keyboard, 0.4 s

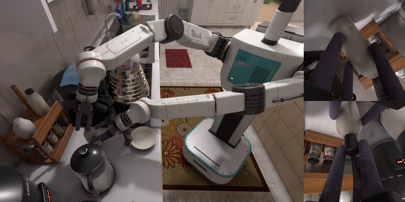R -268 502 372, -29 91 -28, 93 20 -31, 27. L -240 589 384, -83 53 -15, -11 -42 -90, 56. Camera 647, 0 70 72, 100 0 0

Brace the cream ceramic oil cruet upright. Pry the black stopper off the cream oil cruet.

R> a2 r5 w2 k3 l2 x14 L> x11
